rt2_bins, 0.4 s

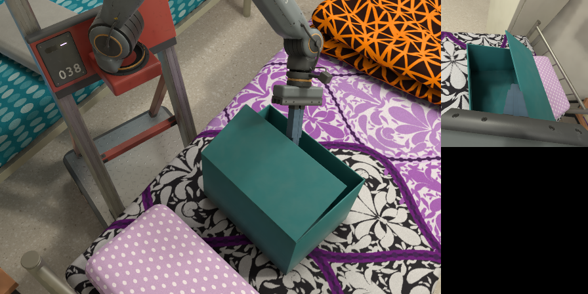R 590 212 280, 51 -45 -73, -26 -89 37, 0. Camera 1035 -336 1242, -47 34 -81, 58 81 0

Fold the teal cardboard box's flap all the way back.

0 132 93 179 145 111 146 254
